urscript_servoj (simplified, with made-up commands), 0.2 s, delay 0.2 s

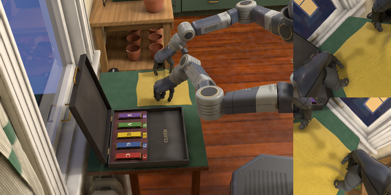R joints 49 77 -93 73 73 -46 9, 628 -249 15, 1 0 -100, 95 32 1, 35, tips 15 11 124, 14 79 126, 6 43 74, -10 41 66, -21 39 60. L joints 1 82 -98 66 48 -69 79, 593 -57 16, 0 0 -100, -100 -4 0, 20, tips 15 -23 125, 15 -72 126, 6 -44 75, -10 -40 67, -21 -39 60. Torso joints 436. Base. Camera 356 1139 1092, 19 -73 -66, -98 -20 -6
right: servoj([0.8471, 1.3500, -1.6252, 1.2667, 1.2779, -0.8054, 0.1558])
right: rq_move(161)
right: set_thumb([0.015, 0.011, 0.124])
right: set_index([0.014, 0.079, 0.126])
right: set_middle([0.006, 0.043, 0.074])
right: set_ring([-0.010, 0.041, 0.066])
right: set_little([-0.021, 0.039, 0.060])
left: servoj([0.0108, 1.4242, -1.7088, 1.1553, 0.8405, -1.1987, 1.3828])
left: rq_move(202)
left: set_thumb([0.015, -0.023, 0.125])
left: set_index([0.015, -0.072, 0.126])
left: set_middle([0.006, -0.044, 0.075])
left: set_ring([-0.010, -0.040, 0.067])
left: set_little([-0.021, -0.039, 0.060])
set_torso([0.436])
set_base([0.000, 0.000, 0.0000])

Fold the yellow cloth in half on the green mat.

right: servoj([0.8450, 1.3470, -1.6284, 1.2620, 1.2786, -0.8087, 0.1544])
right: rq_move(219)
right: set_thumb([0.016, 0.027, 0.123])
right: set_index([0.017, 0.063, 0.123])
right: set_middle([0.006, 0.043, 0.071])
right: set_ring([-0.010, 0.041, 0.062])
right: set_little([-0.020, 0.039, 0.057])
left: servoj([0.0093, 1.4222, -1.7094, 1.1510, 0.8442, -1.1976, 1.3796])
left: rq_move(237)
left: set_thumb([0.015, -0.031, 0.125])
left: set_index([0.015, -0.058, 0.125])
left: set_little([-0.020, -0.039, 0.059])
set_base([0.000, 0.000, 0.0001])
